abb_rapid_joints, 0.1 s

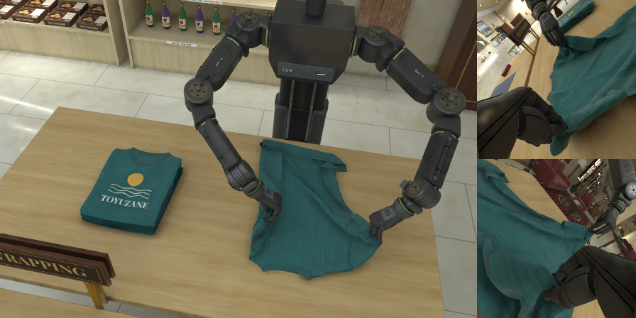R joints 70 27 -98 70 118 -44 -74, 535 -39 907, 8 6 -99, -12 99 5, 0, tips 13 30 105, 19 43 106, 3 41 107, -11 38 102, -23 40 92. L joints 70 52 -94 69 124 -49 -72, 559 288 931, 0 0 -100, -36 93 0, 0, tips 11 -38 104, 18 -40 105, 3 -41 107, -11 -38 102, -24 -40 92. Torso joints 834. Base. Camera 1432 15 2055, -69 -13 -71, -20 98 1
T_ROB_R: MoveAbsJ [70.1,26.8,-97.9,70.5,117.5,-44.3,-74.4], vmax, fine, tool0;
T_ROB_R: g_MoveTo 0.0;
T_ROB_R: Set_thumb [13.3,30.2,105.0];
T_ROB_R: Set_index [18.6,42.6,105.7];
T_ROB_R: Set_middle [2.8,41.2,106.5];
T_ROB_R: Set_ring [-11.0,38.0,101.7];
T_ROB_R: Set_little [-23.3,39.7,91.8];
T_ROB_L: MoveAbsJ [70.4,52.5,-93.7,68.8,123.7,-49.2,-71.9], vmax, fine, tool0;
T_ROB_L: g_MoveTo 0.0;
T_ROB_L: Set_thumb [10.6,-38.5,103.7];
T_ROB_L: Set_index [18.0,-40.0,104.8];
T_ROB_L: Set_middle [2.6,-41.5,106.8];
T_ROB_L: Set_ring [-10.7,-38.4,102.3];
T_ROB_L: Set_little [-23.6,-39.9,92.1];
Set_torso [834.2];
Set_base [0.0,0.0,0.0];

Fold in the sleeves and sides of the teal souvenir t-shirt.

T_ROB_R: MoveAbsJ [68.3,23.4,-96.5,66.9,118.0,-45.1,-77.3], vmax, fine, tool0;
T_ROB_R: Set_thumb [17.6,66.9,83.7];
T_ROB_R: Set_index [14.8,21.2,94.5];
T_ROB_R: Set_middle [5.1,28.9,99.5];
T_ROB_R: Set_ring [-11.0,37.8,101.6];
T_ROB_R: Set_little [-22.6,39.8,91.7];
T_ROB_L: Set_thumb [17.5,-70.2,83.7];
T_ROB_L: Set_index [15.3,-20.1,93.9];
T_ROB_L: Set_middle [5.1,-28.6,99.2];
T_ROB_L: Set_little [-23.5,-39.8,92.1];
